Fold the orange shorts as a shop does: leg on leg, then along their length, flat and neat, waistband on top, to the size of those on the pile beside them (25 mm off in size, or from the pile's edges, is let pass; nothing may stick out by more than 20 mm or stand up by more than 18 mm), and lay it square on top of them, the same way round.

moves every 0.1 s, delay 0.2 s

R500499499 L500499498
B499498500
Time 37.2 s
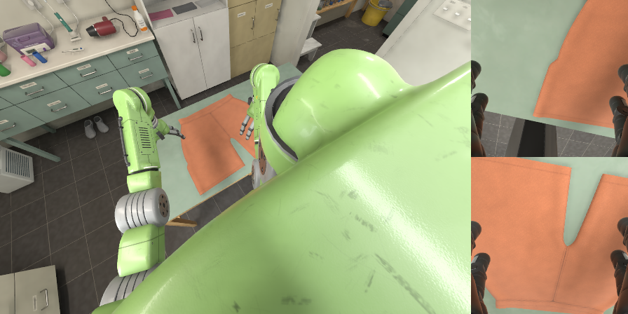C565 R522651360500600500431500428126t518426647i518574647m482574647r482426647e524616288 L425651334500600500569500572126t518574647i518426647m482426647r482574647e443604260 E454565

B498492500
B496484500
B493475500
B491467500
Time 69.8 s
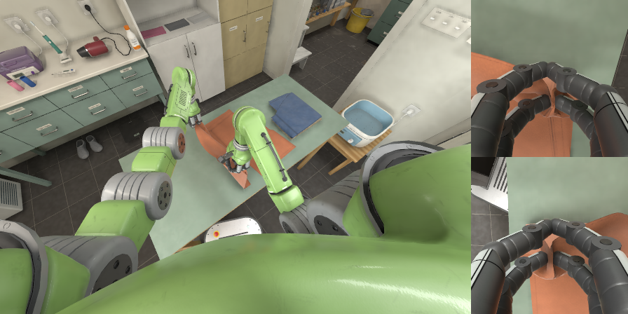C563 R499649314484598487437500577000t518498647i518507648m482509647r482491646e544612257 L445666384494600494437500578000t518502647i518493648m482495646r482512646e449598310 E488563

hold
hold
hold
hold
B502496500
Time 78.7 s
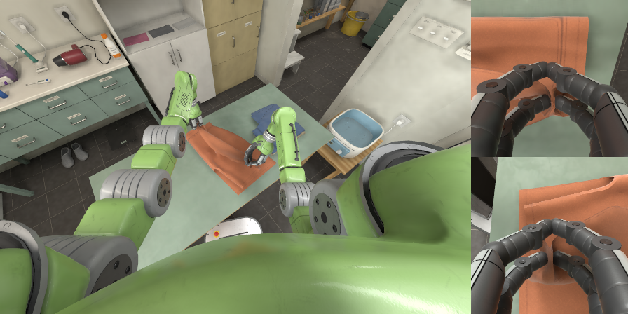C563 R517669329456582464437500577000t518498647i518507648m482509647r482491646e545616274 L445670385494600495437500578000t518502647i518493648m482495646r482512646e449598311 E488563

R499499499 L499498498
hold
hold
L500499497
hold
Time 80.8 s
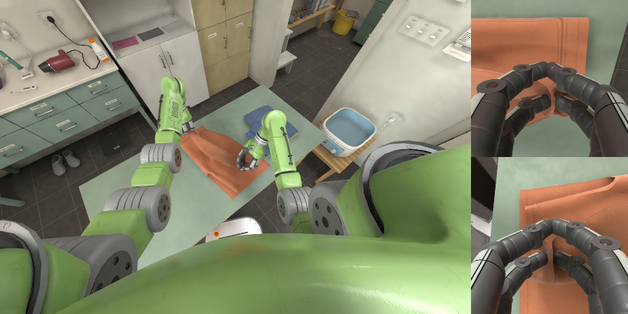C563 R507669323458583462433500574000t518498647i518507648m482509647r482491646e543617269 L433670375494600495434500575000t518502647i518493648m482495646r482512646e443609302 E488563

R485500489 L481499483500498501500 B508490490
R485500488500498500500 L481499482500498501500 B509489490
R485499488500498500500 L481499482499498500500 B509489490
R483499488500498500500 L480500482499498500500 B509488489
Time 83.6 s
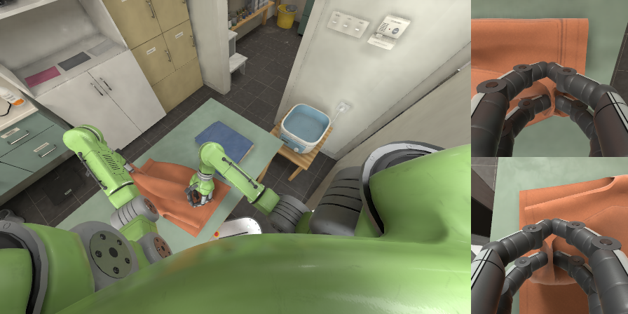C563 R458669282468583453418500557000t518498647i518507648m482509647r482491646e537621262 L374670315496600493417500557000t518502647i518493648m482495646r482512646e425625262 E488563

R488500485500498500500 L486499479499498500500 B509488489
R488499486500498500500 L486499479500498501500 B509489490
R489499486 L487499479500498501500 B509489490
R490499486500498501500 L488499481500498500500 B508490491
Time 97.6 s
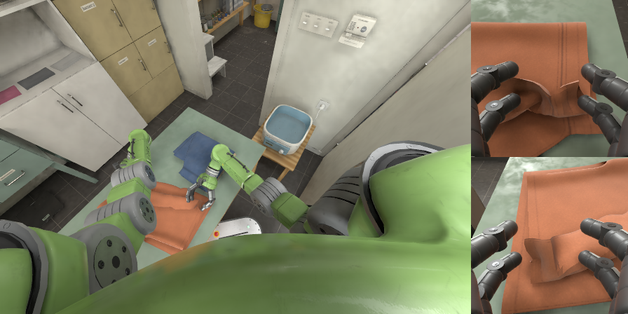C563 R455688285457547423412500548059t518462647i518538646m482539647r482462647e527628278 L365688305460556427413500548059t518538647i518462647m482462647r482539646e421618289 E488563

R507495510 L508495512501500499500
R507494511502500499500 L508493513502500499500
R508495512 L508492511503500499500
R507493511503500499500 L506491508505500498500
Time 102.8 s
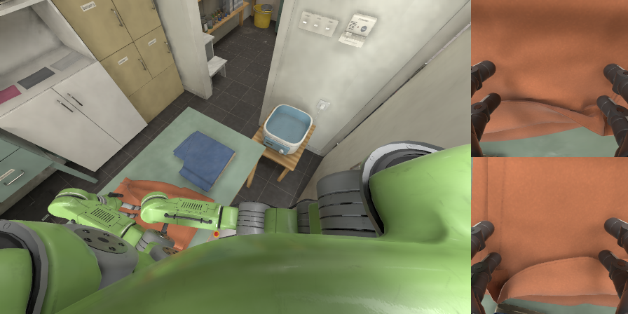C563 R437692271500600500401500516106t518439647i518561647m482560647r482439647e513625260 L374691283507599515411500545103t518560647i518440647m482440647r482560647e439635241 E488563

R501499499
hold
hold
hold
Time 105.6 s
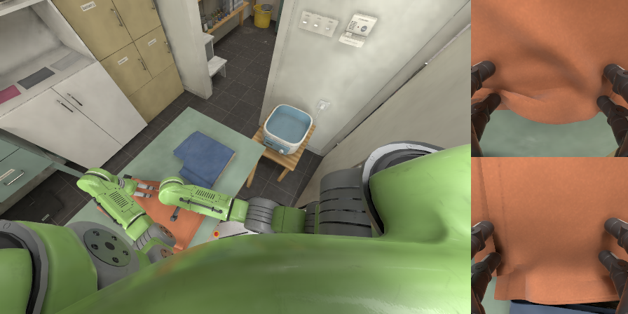C563 R446694285500600500405500532106t518439647i518561647m482560647r482439647e520626263 L382693304504599516403500524103t518560647i518440647m482440647r482560647e439637245 E488563

R505490506497503501500 L506498511501497500500
R504489507497502501500 L505499512500497500500
R505489507497502501500 L505499513500497500500
R506488507496503502500 L505499513500497500500
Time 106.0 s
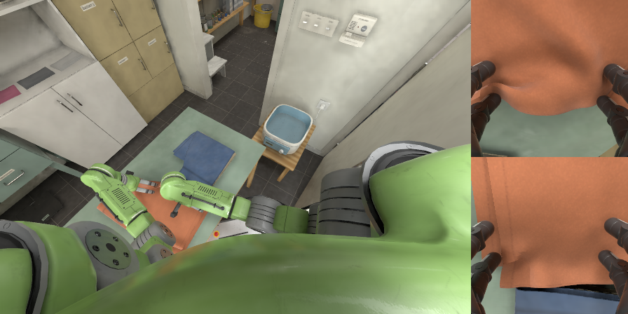C563 R448690288498600497407500536106t518439647i518561647m482560647r482439647e522625264 L384693309503599516402500520103t518560647i518440647m482440647r482560647e438637247 E488563

R506488508496503502500 L506499513500496500500
R506488508496503502500 L506498514501496500500
R506488509495502501500 L506495512501497500500
R505488510495502502500 L505493509500498500500
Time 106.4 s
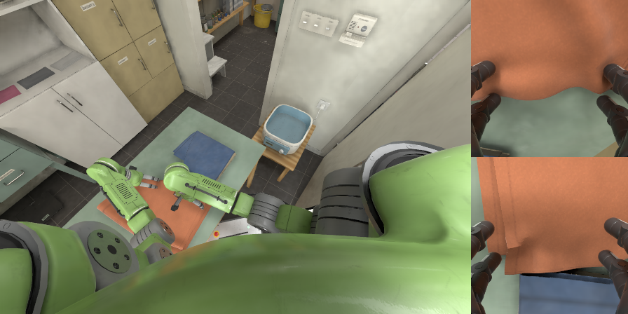C563 R449685291496600493408499539106t518439647i518561647m482560647r482439647e523624265 L385693314503599516401500516103t518560647i518440647m482440647r482560647e437636248 E488563

R504489510496502502500 L503488506
R505489509496502502500 L502485503
R505489509496502502500 L502484501
R506489509495502502500 L503484501
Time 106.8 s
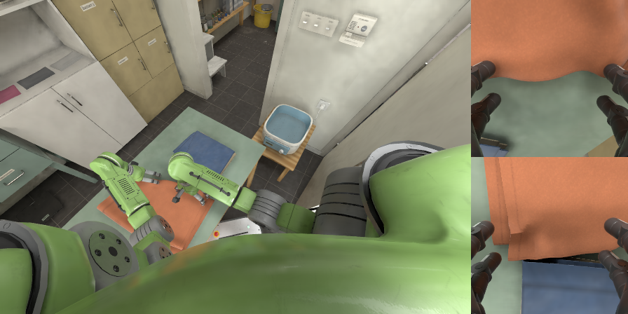C563 R451681294493599486409500542106t518439647i518561647m482560647r482439647e524622267 L387690318502599516401500513103t518560647i518440647m482440647r482560647e436636250 E488563

R505490508495502502500 L503485502
R505490508496502502500 L502486501
R504491508497502502500 L502486501
R504492508497502502500 L502487501
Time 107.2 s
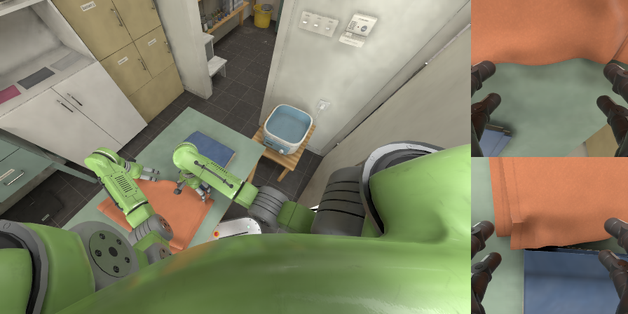C563 R453677298490597480411500545106t518439647i518561647m482560647r482439647e524620270 L387684319502599517401500513103t518560647i518440647m482440647r482560647e436635251 E488563

R504493506497501501500 L502488501
R504493505497501501500 L502490501
R503495503 L502493500
hold
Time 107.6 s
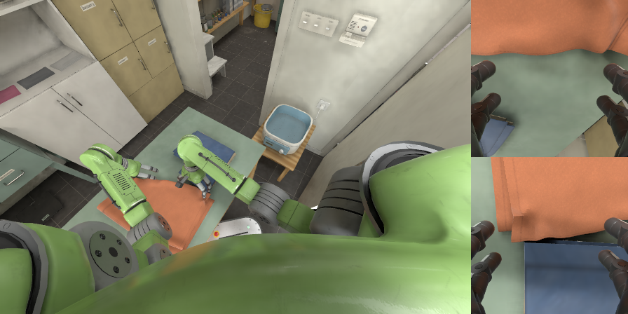C563 R454673301487596476412500547106t518439647i518561647m482560647r482439647e524619271 L388679320502599517401500513103t518560647i518440647m482440647r482560647e435633252 E488563

L501499499
hold
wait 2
R501497499 L501497500
R501491499e500496500 L501491500e500495500
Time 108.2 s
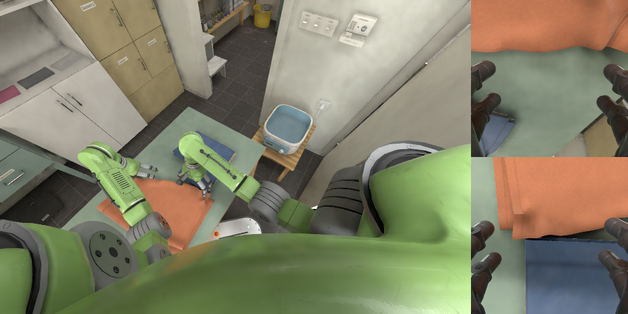C563 R454672302486596474412500548106t518439647i518561647m482560647r482439647e524618272 L388678320502599516401500513103t518560647i518440647m482440647r482560647e435633252 E488563

R501484499e500491500 L501484499e500491500
R501485500e500489501 L501485499e500489500
R501489499e500490500 L501488499e500490500
R501491499e500491500 L501490499e500490500
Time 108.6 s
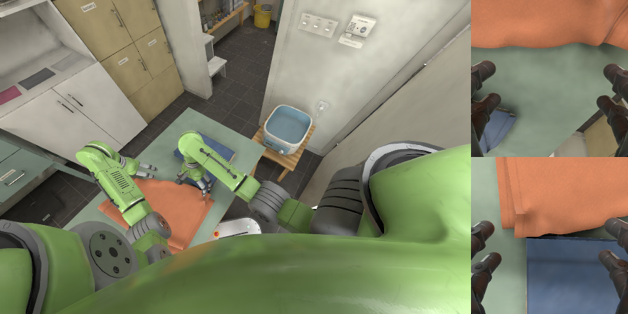C563 R454670302486596475412500548106t518439647i518561647m482560647r482439647e524618272 L388675320502599517401500513103t518560647i518440647m482440647r482560647e435633252 E488563

R501490499e500490500 L501489499e501490500
R501490500e500490500 L501489500e501490500
R501489500e500490500 L501488500e500490500
R501489499e500490500 L501489499e501491500
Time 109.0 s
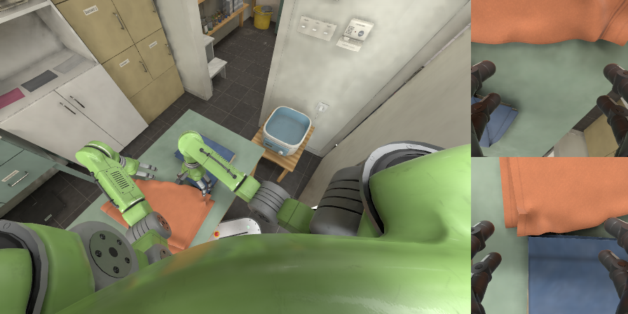C563 R454670302486596474412500548106t518439647i518561647m482560647r482439647e524618272 L388676320502599516401500513103t518560647i518440647m482440647r482560647e435633252 E488563

R501489499e500490500 L501489499e501491499
R501491499e500491500 L501491499e501491499
R501491499e500491500 L501491500e501491500
R501490499e501491500 L501490499e501491500
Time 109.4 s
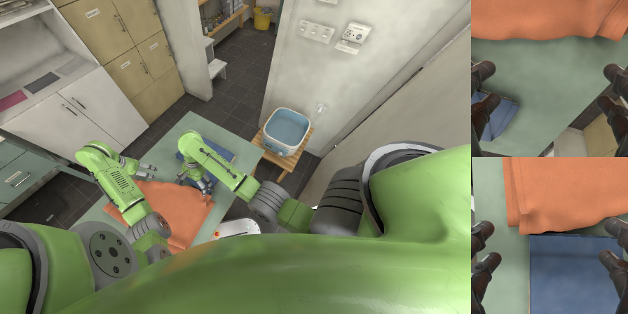C563 R454670302486596474412500548106t518439647i518561647m482560647r482439647e524618272 L388676320502599517401500513103t518560647i518440647m482440647r482560647e435632252 E488563

R501490499e501491500 L501489499e501491500
R501492500e500491500 L501491499e501491499
Re501493501 Le501492499
Re501496500 Le501495499
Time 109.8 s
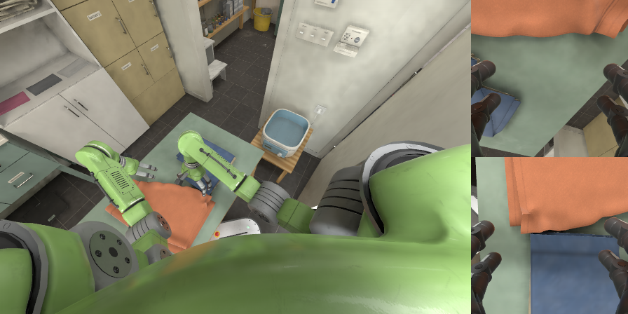C563 R454670302486596474412500548106t518439647i518561647m482560647r482439647e524618272 L388676320502599517401500513103t518560647i518440647m482440647r482560647e435633252 E488563

hold
R501499499
hold
B500499502
B501497508
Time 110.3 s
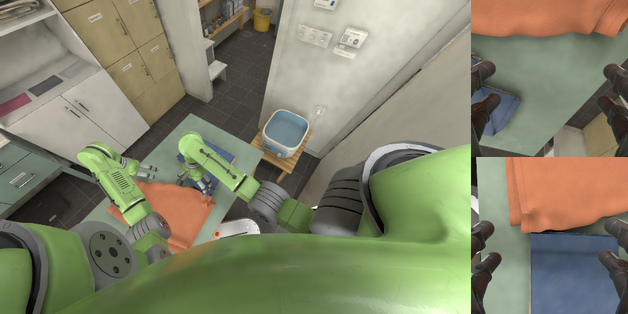C563 R454672302486596474412500548106t518439647i518561647m482560647r482439647e524618272 L388677320502599516401500513103t518560647i518440647m482440647r482560647e435632252 E488563

B503493518
B505488529
B506484539
B507480548
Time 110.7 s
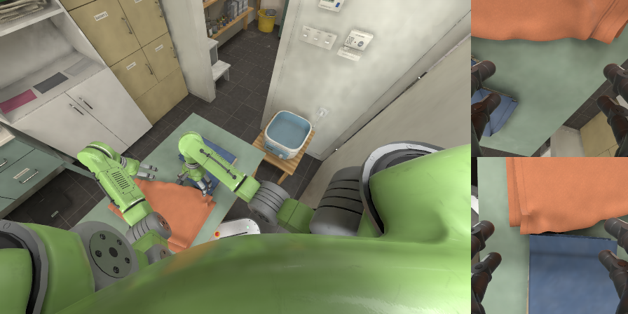C563 R455672303486596474412500548106t518439647i518561647m482560647r482439647e525618273 L388677320503599516401500513103t518560647i518440647m482440647r482560647e436633253 E488563

B508477557
B510474565
L501499499 B511472572
B512469577
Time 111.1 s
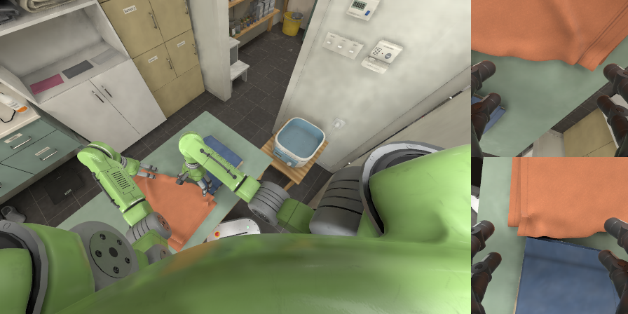C563 R454672302486596474412500548106t518439647i518561647m482560647r482439647e524618271 L388677320502599516401500513103t518560647i518440647m482440647r482560647e435632253 E488563

B513468581
B514467583
B514466585
B514466586
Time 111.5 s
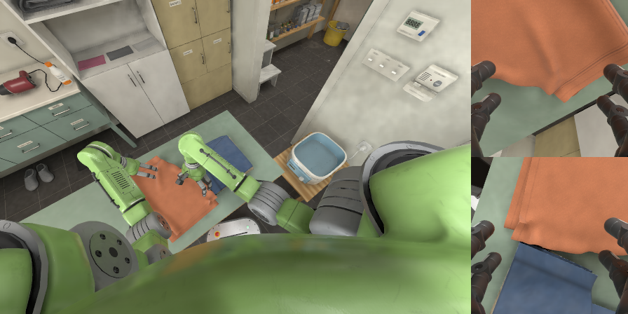C563 R454672303486596474412500548106t518439647i518561647m482560647r482439647e524618271 L388677320503599516401500513103t518560647i518440647m482440647r482560647e434632254 E488563

B514467584
R501499499 B513468581
B512469577
B512471572
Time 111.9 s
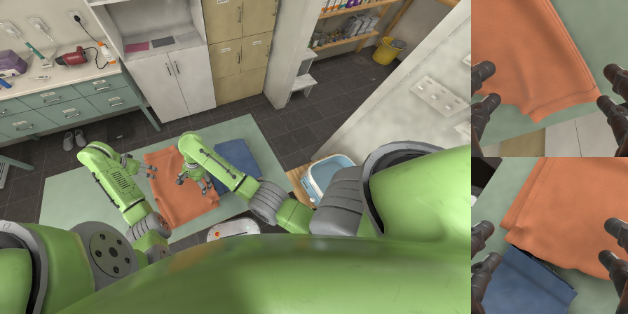C563 R454672303486596474412500548106t518439647i518561647m482560647r482439647e524618272 L388677320502599516401500513103t518560647i518440647m482440647r482560647e435632252 E488563

B511474565
B509477557
B507480549
B506484540
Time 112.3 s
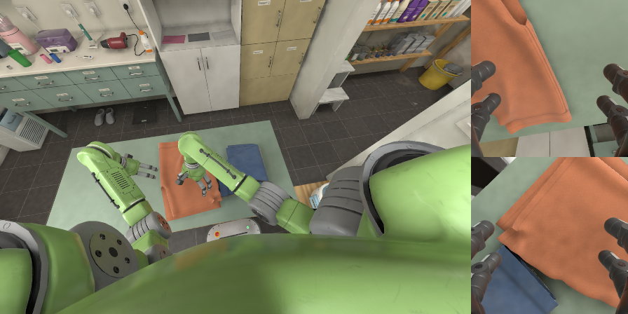C563 R454672302486596474412500548106t518439647i518561647m482560647r482439647e524618272 L387677320502599516401500513103t518560647i518440647m482440647r482560647e434632252 E488563

B504488530
B503492519
B501497509
hold
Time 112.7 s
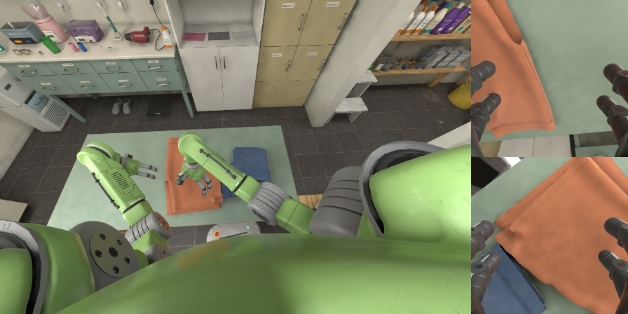C563 R454672302486596474412500548106t518439647i518561647m482560647r482439647e524618272 L388677320502599516401500513103t518560647i518440647m482440647r482560647e435632252 E488563

hold
hold
hold
hold
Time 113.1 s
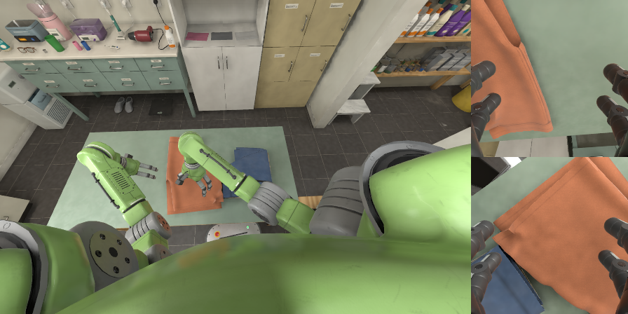C563 R454672302486596474412500548106t518439647i518561647m482560647r482439647e525618272 L388677320503599516401500513103t518560647i518440647m482440647r482560647e435633252 E488563

R503502503501503499500t500503500i500498500m500499500r500501500 L505501501500504501500t500496500i500501500m500501500r500498500e501495500
R503506506501506499500t500508500i500493500m500493500r500506500 L508504501499509501500t500491500i500507500m500507500r500492500e502495499
R502508508502509498500t500512500i500488500m500489500r500510500 L511506501499512501500t500488500i500511500m500511500r500488500e503497500
R503510508502510498500i500488500m500489500r500510500 L511508501499513501500i500511500m500511500r500489500e503501500
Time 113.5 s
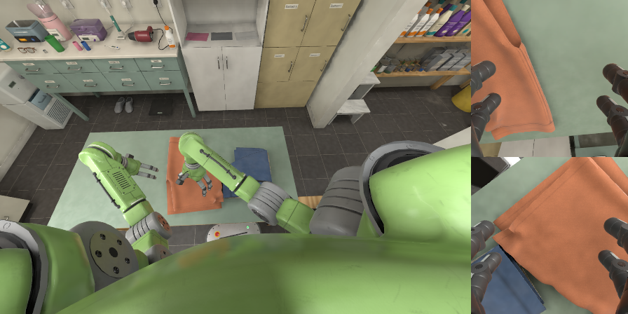C563 R454673303487596475413501550103t518440647i518560647m482560647r482439647e524619272 L388678320503599516401500517101t518558647i518440647m482440647r482559647e435633252 E488563

R503508510502510498500t500506500i500495500m500496500r500509500 L512507502499514502500t500501500i500504500m500504500r500495500e503501500
R504510511502510497500t500503500i500496500m500496500r500503500 L513507502499515502500t500491500i500518500m500518500r500482500e503501500
R504510511502511497500r500503500 L513508502499515502500t500504500i500502500m500502500r500499500e503501500
R504510511503512497500i500487499m500487499r500511499 L514508502498516501500t500499500e503501501
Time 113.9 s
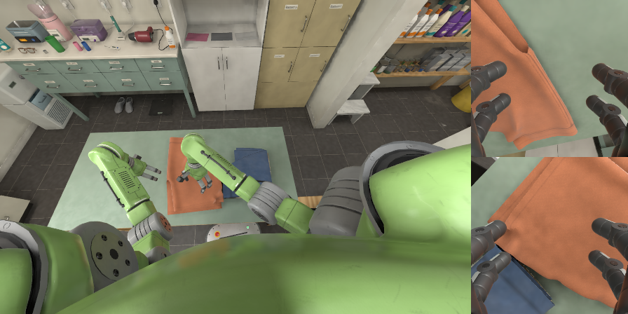C563 R455677307486597479421502561081t518452647i518549647m482550647r482451647e524620272 L393682321503599514407498536083t518550647i518451647m482451647r482548647e437633252 E488563

R504511512503512497500t500498500i500499500m500499500r500501500 L515509502498517501500t500502500
R504512512503513497500t500502500i500497500m500496500r500504500 L515509503499518502500
R503512513503513497500t500501499i500506500m500505500r500496500 L515510503499518502500
R504512512503513497500 L515509503498518502500
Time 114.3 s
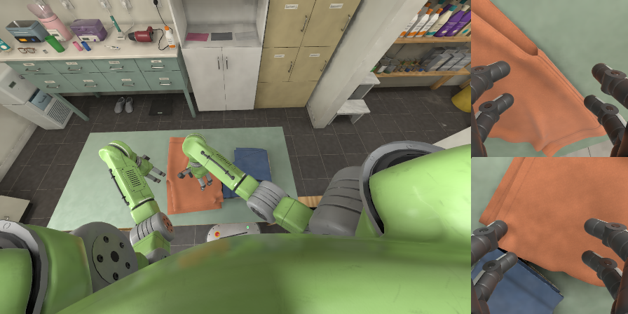C563 R456682313488598484433504574075t518452647i518542647m482543647r482456647e524621273 L398685322504599510418498557078t518548647i518454647m482454647r482546647e438633252 E488563

R504512513503513497500 L515509503498518502500
R504513513503513497500 L515509503499518502500
R503512513503513497500 L515509502499518502500
R504512512503513496500 L515509502499517501500
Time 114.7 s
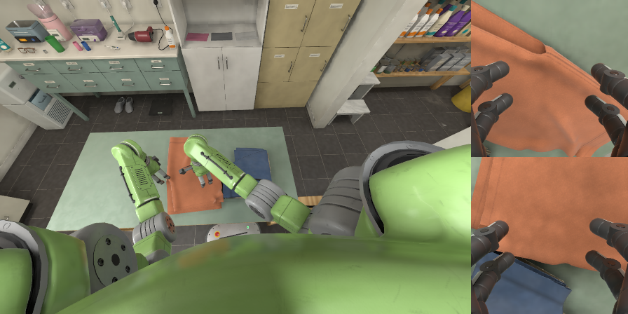C563 R457687319490599490448504585077t518453646i518547646m482547646r482453647e523622275 L404690324504600507435497576078t518547647i518453647m482453647r482547647e439633252 E488563

R504511512503512497500 L515509503499517501500
R503511512503512497500 L514509503499516502500
R503510511503511497500 L514508502498516502500
R503510510502511497500 L513507502498515502500
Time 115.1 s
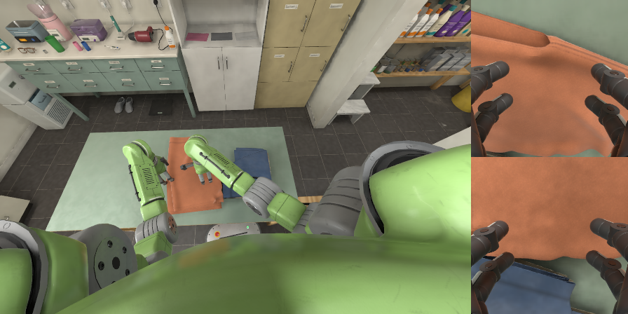C563 R459693324494600495464503593078t518453646i518547646m482547646r482453647e521622277 L410694325503600504456498590078t518547647i518453647m482453647r482547647e441633253 E488563

R503509510502510498500 L512507502499514501500
R503508510503510498500 L512507502499514501500
R503508508502509498500 L511506502499512501500
R503507507502508498500 L509504502500511501500
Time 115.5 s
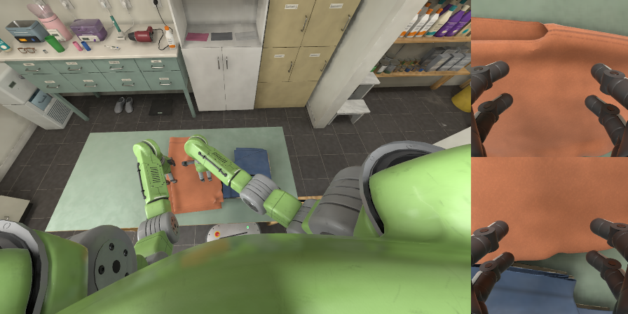C563 R459697329498600498479502598078t518453646i518547646m482547646r482453647e519622279 L415698326501600501476499597078t518547647i518453647m482453647r482547647e442634253 E488563

R502504504 L506503500
R501501501 L503501499500502500500
hold
hold
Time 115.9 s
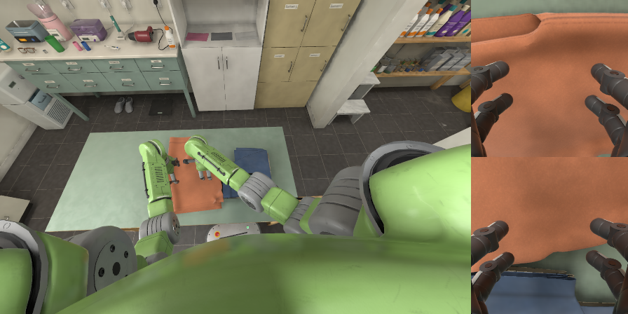C563 R460700332500600500488500599078t518453646i518547646m482547646r482453647e517622281 L417699326500600500488500599078t518547647i518453647m482453647r482547647e443634253 E488563

hold
R501502499 L501502499
R501505499 L501505499
R501508499 L501508499
R501508500 L501508499
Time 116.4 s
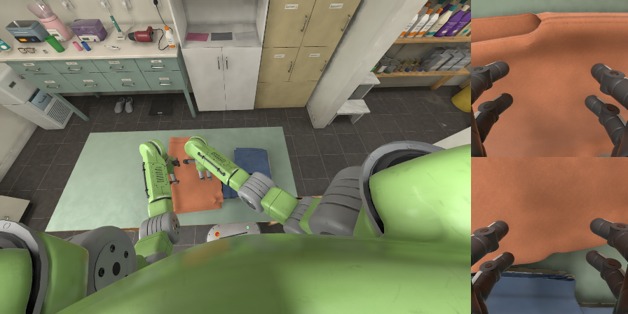C563 R460701331500600500488500599078t518453646i518547646m482547646r482453647e517622281 L417701327500600500488500599078t518547647i518453647m482453647r482547647e443634254 E488563

R501509500 L501509499
R501509499 L501509500
R501511499 L501510499
R501510499 L501510499
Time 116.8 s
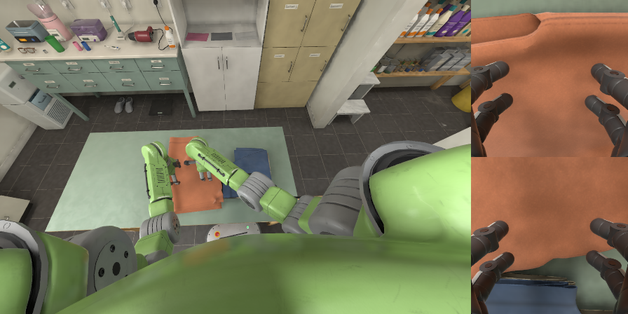C563 R460704332500600500488500599078t518453646i518547646m482547646r482453647e516623281 L418704326501600500488500599078t518547647i518453647m482453647r482547647e443635254 E488563

R501510499 L501510499
R501510499 L501510499
R501510499 L500509500
R500508500 L501509499
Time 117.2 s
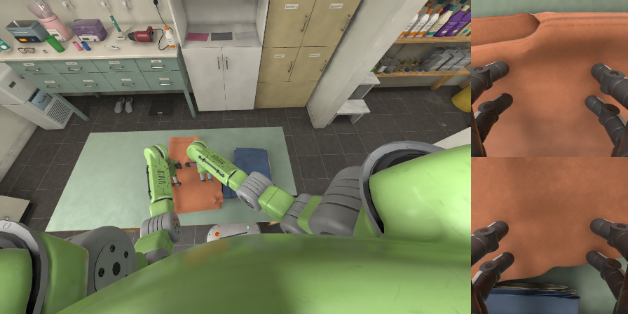C563 R460709331500600500488500599078t518453646i518547646m482547646r482453647e516624282 L418708326501600500488500599078t518547647i518453647m482453647r482547647e443636254 E488563

R501507499 L501507500
R501507499 L501506499
L501503499
hold
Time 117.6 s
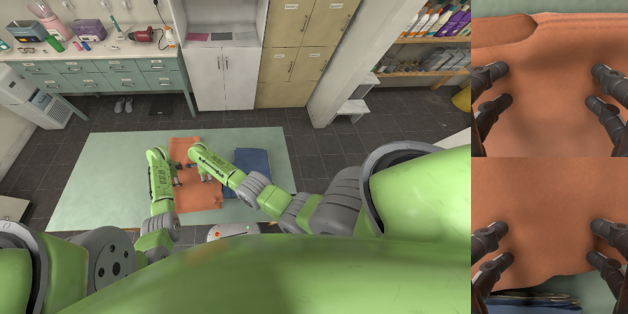C563 R460713332500600500488500599078t518453646i518547646m482547646r482453647e515625283 L417712327500600500488500599078t518547647i518453647m482453647r482547647e442636255 E488563

hold
Rt500499500 Lt500499499
Rt500503500i500496500m500497500r500503500 Lt500497499i500503500m500503500r500497500
Rt500506500i500494500m500495500r500505500 L501501499t500495500i500505500m500505500r500495500
Rm500495500 Lt500495500
Rt500505500i500494500m500495500r500505500 Lt500495500i500505500m500505500r500495500
